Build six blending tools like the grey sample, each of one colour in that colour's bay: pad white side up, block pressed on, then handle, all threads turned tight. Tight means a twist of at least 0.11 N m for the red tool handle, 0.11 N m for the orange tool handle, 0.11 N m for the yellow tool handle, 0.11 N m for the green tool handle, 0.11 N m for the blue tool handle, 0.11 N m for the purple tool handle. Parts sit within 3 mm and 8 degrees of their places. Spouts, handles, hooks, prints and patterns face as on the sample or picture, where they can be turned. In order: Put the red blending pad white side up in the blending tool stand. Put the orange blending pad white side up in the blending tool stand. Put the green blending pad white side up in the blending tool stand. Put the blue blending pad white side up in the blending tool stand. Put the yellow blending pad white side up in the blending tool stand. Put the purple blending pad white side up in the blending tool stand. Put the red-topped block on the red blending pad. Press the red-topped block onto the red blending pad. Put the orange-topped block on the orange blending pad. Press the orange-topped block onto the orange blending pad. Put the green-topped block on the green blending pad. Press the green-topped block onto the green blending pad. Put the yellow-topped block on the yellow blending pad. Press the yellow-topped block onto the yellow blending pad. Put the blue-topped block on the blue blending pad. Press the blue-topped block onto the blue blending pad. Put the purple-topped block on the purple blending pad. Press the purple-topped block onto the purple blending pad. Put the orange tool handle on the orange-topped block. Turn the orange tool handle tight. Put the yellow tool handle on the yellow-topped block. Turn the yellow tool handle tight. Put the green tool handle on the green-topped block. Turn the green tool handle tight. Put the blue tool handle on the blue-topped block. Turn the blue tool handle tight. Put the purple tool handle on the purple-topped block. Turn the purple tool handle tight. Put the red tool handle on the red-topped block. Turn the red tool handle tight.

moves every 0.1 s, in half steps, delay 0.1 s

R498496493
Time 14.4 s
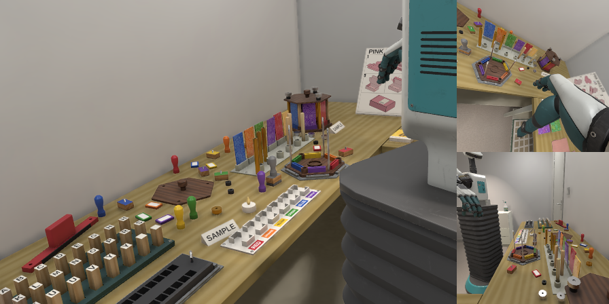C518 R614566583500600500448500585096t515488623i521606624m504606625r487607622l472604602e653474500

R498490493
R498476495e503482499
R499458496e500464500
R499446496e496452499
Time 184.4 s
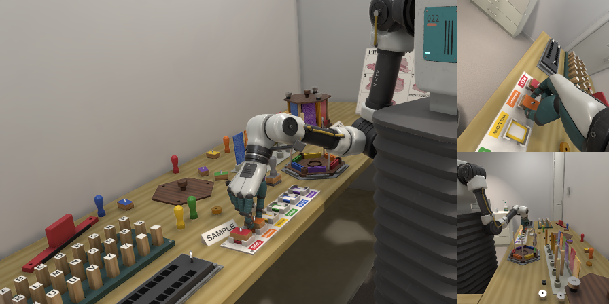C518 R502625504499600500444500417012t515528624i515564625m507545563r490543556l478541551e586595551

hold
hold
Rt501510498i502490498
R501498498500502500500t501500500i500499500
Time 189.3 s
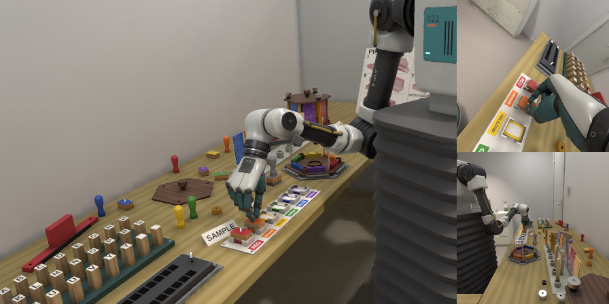C518 R502621505501600501445501417000t516535622i517556623m507545563r490543556l478542551e584595552

R503476499t500498501i499503501m500500502r500499502l500499501
R503486499t500497501i499505501m500497504r501497503l501497503
Rt500496501i499506501m500500505r500498506l501498505
Rm500498506r500499504
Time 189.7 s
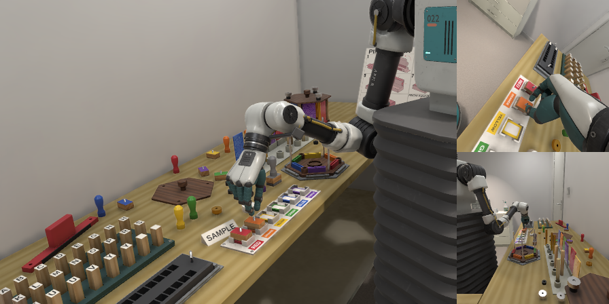C518 R502618505500600501444501417005t516532623i516561624m507543566r490540559l479539554e583595552

Ri499503501m500500507l500500502
R494496498t499492501i499508501r500500502l500500502
R469492504t499491501i499509501r500500502
R440490513i500507500m499501502r500500502
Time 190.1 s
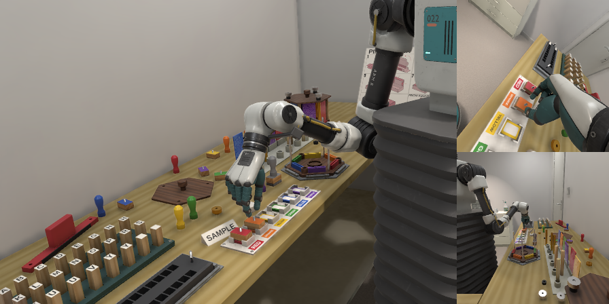C518 R501617505500600501445501417013t515527624i515567626m507543573r490540562l478539557e583595552

R412486522t500496500r500500502l501500502
R397482527500498500500m500500501r500500502
R391478531r500500502
R394476534500498500500l500500501
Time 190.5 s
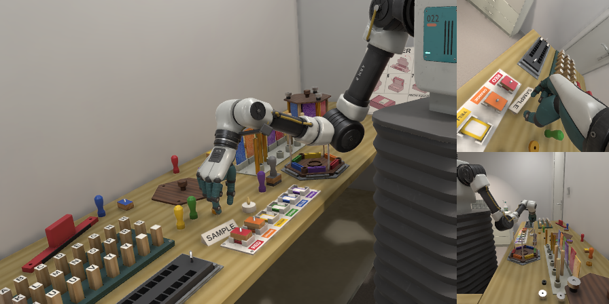C518 R479614511501600501445501416021t515521624i515572625m506543575r490541565l479539559e562587556

R397474540499496502500
R398474547499494502500
R403480557499492502500
R411490564499490502500
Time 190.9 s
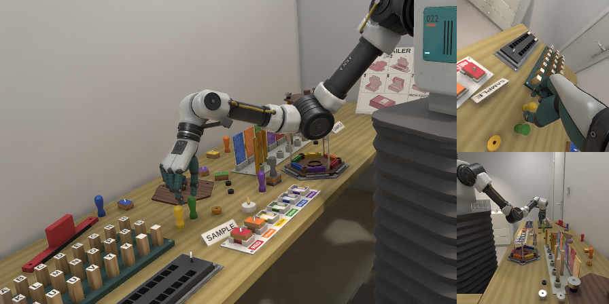C518 R457610521501600500449501414021t515521624i515572625m506543575r490541566l479539559e544575556

R429496568501490503500
R445498572502488501500
R461498573500486500500
R480496574499486502500
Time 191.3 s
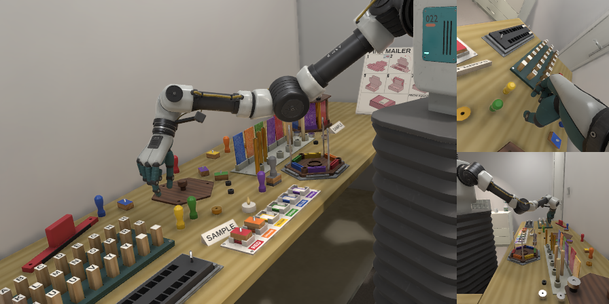C518 R444610534501600500456501410021t515521624i515572625m506543575r490541566l479539559e533564555

R496498571501486503500
R502498571502486501500
R514496569500484500500
R527496567500484500500
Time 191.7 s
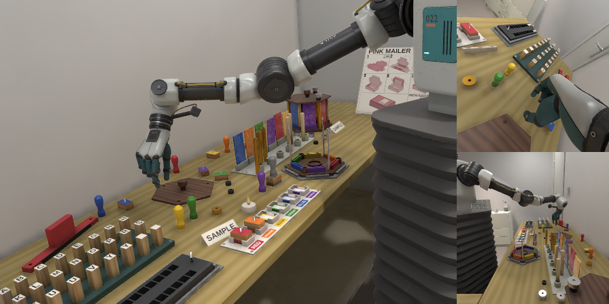C518 R443610552500600500467500406021t515521624i515572625m506543575r490541566l479539559e524547557

R535498568502484501500
R543496570502484501500
R552494569500484500500
R561496573500482500500
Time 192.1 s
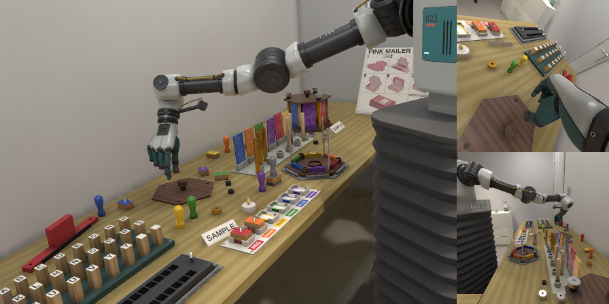C518 R450611567500600500478500402021t515521624i515572625m506543575r490541566l479539559e527547566

R572496577500480500500
R581498582500480500500
R588500580500480500500
R591504577500480500500
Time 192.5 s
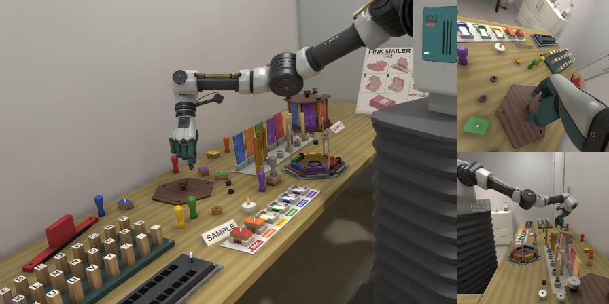C518 R466611584499600501493501400021t515521624i515572625m506543575r490541566l479539559e540553585

R590514570501480498500
R577526559499484497500
R547538534498490499500
R519538511
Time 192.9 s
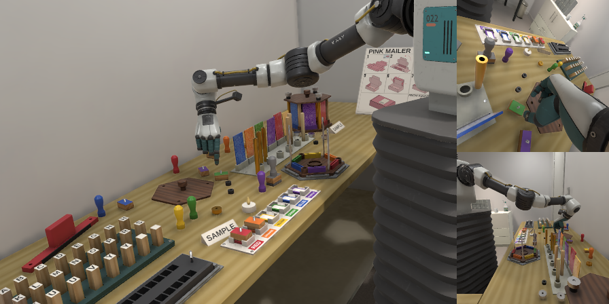C518 R480617596500600500505500400021t515521624i515572625m506543575r490541566l479539559e549551596

R507524498
hold
hold
R505496498
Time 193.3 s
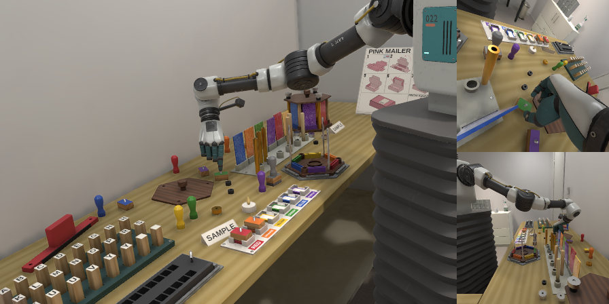C518 R480620596500600500505500400021t515521624i515572625m506543575r490541566l479539559e548553594

hold
R503496497
R503502497
R503516497
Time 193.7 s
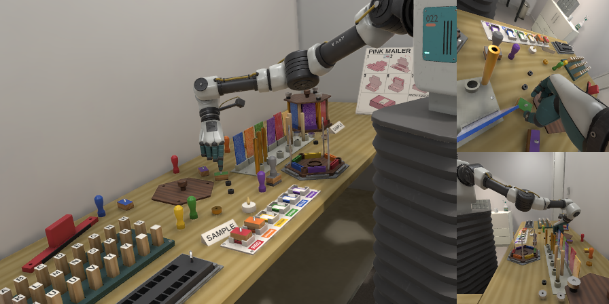C518 R480621596500600500505500400021t515521624i515572625m506543575r490541566l479539559e548553594

R504528499500502500500
R503532499
R503526499
R504512495
